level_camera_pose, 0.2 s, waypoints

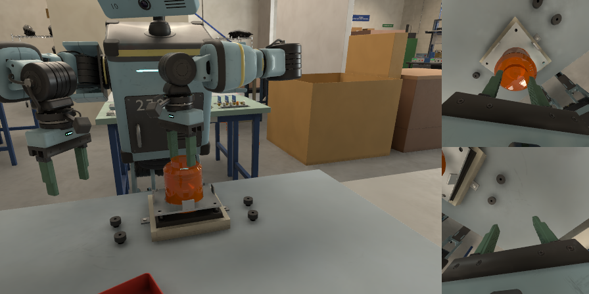R -324 259 568, 0 100 0, -35 0 -94, 70. L -96 247 665, 0 100 0, -73 0 68, 52. Base. Camera 404, 0 31 95, 100 1 0
R419565392500600500465500406070 L476562416500600500427500568052 B500500500

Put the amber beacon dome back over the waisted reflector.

R420566392500600500466500406036 L476562416500600500427500568077
